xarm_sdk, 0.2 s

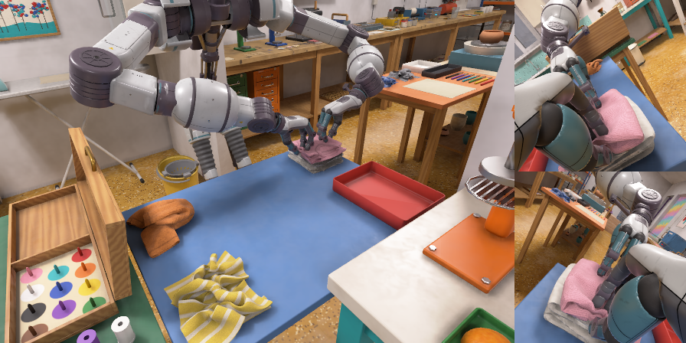R 528 50 70, 0 32 -95, 0 95 32, 17, tips 21 39 154, 30 76 155, 6 77 155. L 524 182 73, 0 -32 -95, 0 95 -32, 15, tips 21 -40 154, 29 -75 155, 6 -75 155. Base. Camera 1302 -621 585, -73 46 -51, 55 83 -5
right.set_servo_cartesian([528.3, 49.7, 69.7, 161.3, -0.3, 179.8])
right.set_gripper_position(120)
right.move_thumb(20.9, 39.4, 153.5)
right.move_index(30.0, 75.7, 154.7)
right.move_middle(5.9, 77.5, 155.2)
left.set_servo_cartesian([523.9, 182.5, 72.5, -161.5, -0.2, -180.0])
left.set_gripper_position(105)
left.move_thumb(20.9, -40.0, 153.6)
left.move_index(29.0, -75.3, 154.8)
left.move_middle(5.8, -74.9, 154.8)
base.move(0.0, 0.0, 0.0)

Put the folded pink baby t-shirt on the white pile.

right.set_servo_cartesian([528.1, 46.3, 68.6, 162.2, -0.3, 179.8])
right.set_gripper_position(145)
right.move_thumb(21.4, 37.8, 153.5)
right.move_index(30.0, 78.2, 154.7)
right.move_middle(5.9, 80.8, 154.9)
left.set_servo_cartesian([523.9, 186.1, 72.2, -162.8, -0.1, -180.0])
left.set_gripper_position(121)
left.move_thumb(21.1, -39.7, 153.9)
left.move_index(29.0, -79.0, 154.3)
left.move_middle(5.8, -78.1, 154.3)
